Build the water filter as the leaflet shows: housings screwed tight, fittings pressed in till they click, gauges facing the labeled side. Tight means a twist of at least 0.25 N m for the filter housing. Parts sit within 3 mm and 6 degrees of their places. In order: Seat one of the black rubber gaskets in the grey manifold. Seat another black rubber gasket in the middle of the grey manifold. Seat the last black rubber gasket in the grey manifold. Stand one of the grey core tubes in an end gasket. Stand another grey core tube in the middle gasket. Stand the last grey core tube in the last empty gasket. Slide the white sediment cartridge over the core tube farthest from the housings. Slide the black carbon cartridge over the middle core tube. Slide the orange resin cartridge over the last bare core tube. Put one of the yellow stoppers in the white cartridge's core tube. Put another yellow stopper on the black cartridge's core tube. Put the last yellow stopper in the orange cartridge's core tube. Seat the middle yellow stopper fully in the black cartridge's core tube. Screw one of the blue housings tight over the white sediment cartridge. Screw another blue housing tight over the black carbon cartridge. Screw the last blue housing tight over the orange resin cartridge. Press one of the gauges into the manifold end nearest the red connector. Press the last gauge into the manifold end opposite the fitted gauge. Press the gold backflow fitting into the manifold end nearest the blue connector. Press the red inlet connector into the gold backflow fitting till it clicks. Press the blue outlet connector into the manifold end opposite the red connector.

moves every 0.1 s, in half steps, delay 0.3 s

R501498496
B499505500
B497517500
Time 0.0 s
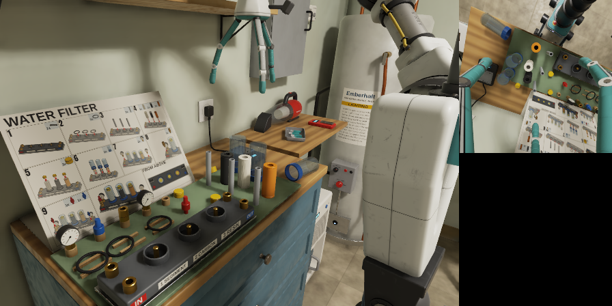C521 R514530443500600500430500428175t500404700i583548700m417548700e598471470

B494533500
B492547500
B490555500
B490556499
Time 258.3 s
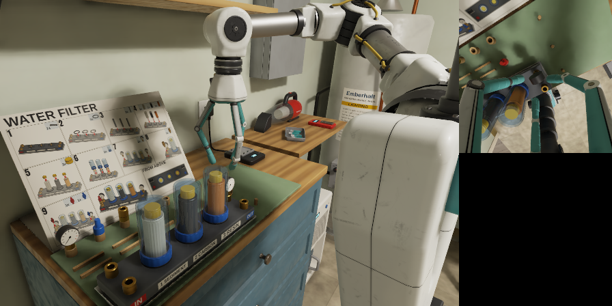C521 R500570415500600500600500493048t500469700i526515699m473515699e579493455

R378520426500460500500
R380534424500458502500e375520452
R380540424500460502500
R382542427500460502500
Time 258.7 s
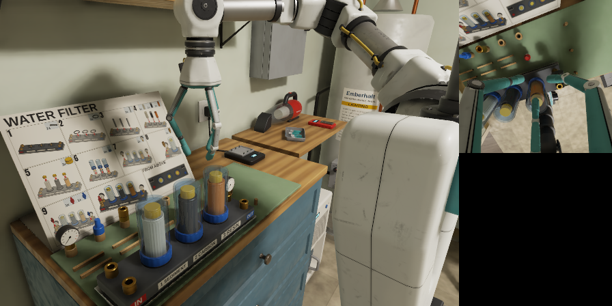C521 R485564406501600500599500510048t500469700i526515699m473515699e562488449

R382542427500460502500
R382544427502460502500
R380544426501460504500
R380544424501460504500
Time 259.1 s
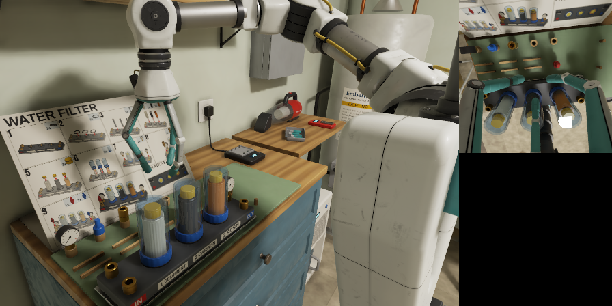C521 R466570395501600499595499532048t500469700i526515699m473515699e541492440

R382542427500460502500
R386542427500462502500
R391540432500464502500
R411536442500470502500
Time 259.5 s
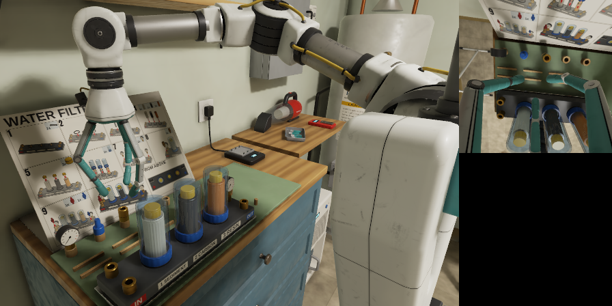C521 R446577383501600500585499553048t500469700i526515699m473515699e523499428

R433530457502476502500
R462518474
hold
hold
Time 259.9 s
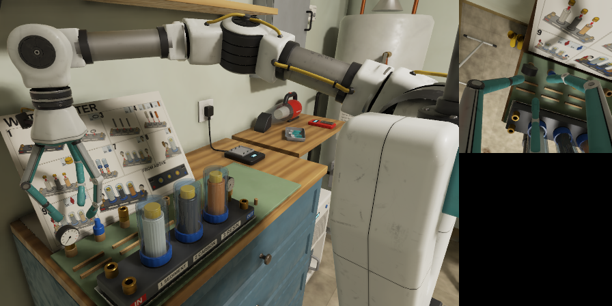C521 R429584373501600499573500569048t500469700i526515699m473515699e508508412

R500498498500500502500
hold
hold
hold
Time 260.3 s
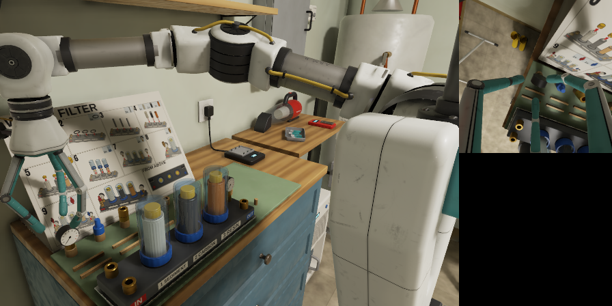C521 R424586370501600500568500573048t500469700i526515699m473515699e505511407

hold
R502498500
hold
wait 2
R502500498500498500500t500501500
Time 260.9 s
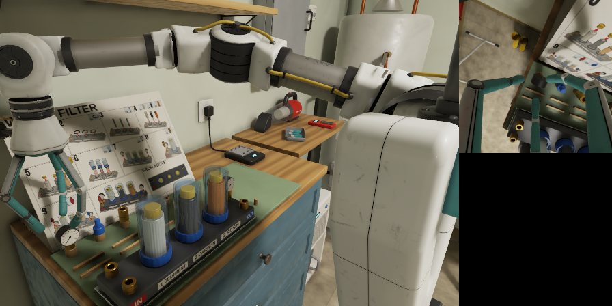C521 R423586370500600500568500573048t500469700i526515699m473515699e505511407

R502512498500490500500t500506500i497498501m504498501
R502526500500482500500m504498501
R502538500t500506500i496498500m504497500
R502542498500490500500t500506500i495497500m506497500
R502538498t500506500i495497500m506497500
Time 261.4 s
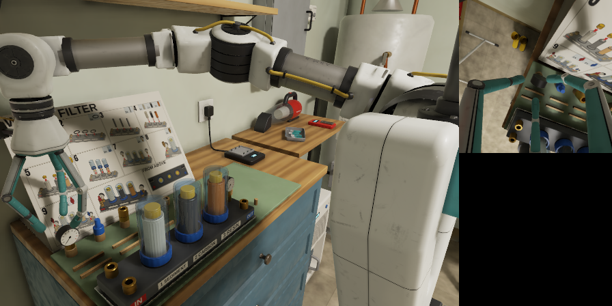C521 R424586370500600500567500574046t500471700i526515699m474515700e505511407

R501532496t500506500i495498500m505497500
R502520498t500506500i495497500m505497500
Rt500505500i495497500m505497500
R502502498t500501500i495497500m505497500
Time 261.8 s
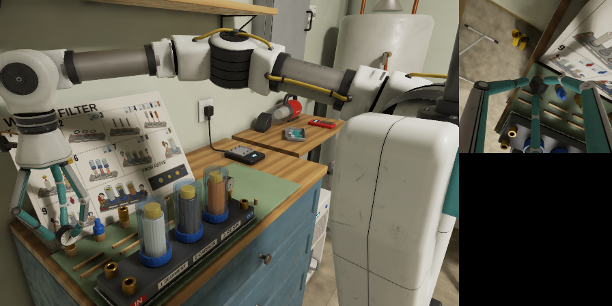C521 R424593370500600500562500578031t500480700i520511700m481511700e505514408

Ri499500500m505497500
Rt500503499i497499499m503498499
Rt500508498i492496497m507497497
hold
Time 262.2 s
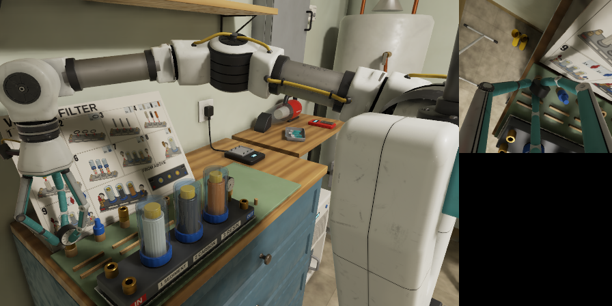C521 R424595370500600500562500579020t500485700i515509700m486508700e505516409

Rt500505499i493496498m506497498
hold
hold
R500496498t500505498
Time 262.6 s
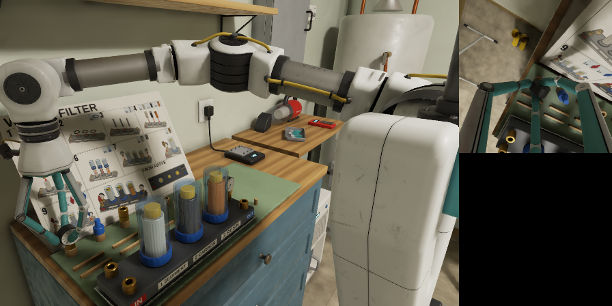C521 R424596370500600500562500579017t500486700i515508700m488507700e505516409

R500490498
R501474496
R505456493e505474495
R517446487
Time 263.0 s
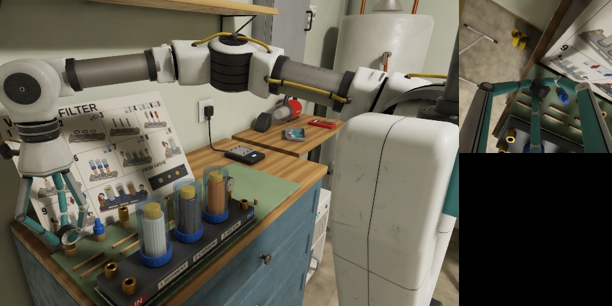C521 R424596370500600500562500579017t500486700i515508700m488507700e505516409

R531446477
R554452461502498498500
R573458447503498496500i492496497m507496497
R590462434503498496500t500505499i491496497m508495497
